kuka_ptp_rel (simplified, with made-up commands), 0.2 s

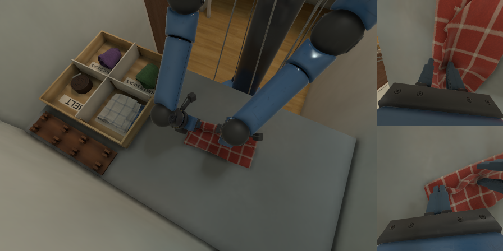R joints -11 26 29 22 -79 0, 411 -68 29, -42 29 -86, 3 95 31, 2. L joints -20 14 53 14 -82 -65, 389 48 33, -32 -13 -94, 93 13 -33, 30. Torso joints 838. Base. Camera 664 74 731, -30 -22 -93, -50 86 -4

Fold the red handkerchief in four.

R: PTP_REL {A1 -0.01, A2 -0.06, A3 0.12, A4 0.00, A5 -0.05, A6 0.03}
R: GRIP(0.0)
L: PTP_REL {A1 -0.49, A2 -2.01, A3 4.49, A4 -0.99, A5 -0.71, A6 1.02}
